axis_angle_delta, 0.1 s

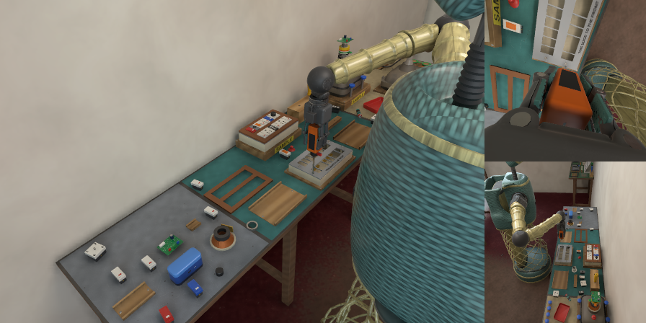R 451 -362 198, 0 3 -100, -98 19 1, 41. Camera 63 655 933, 46 -65 -61, -84 -54 -6

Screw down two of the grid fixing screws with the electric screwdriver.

position: 0.0 -0.3 -0.5; rotation: -1.00 0.00 -0.04 1.8; gripper: 2.5
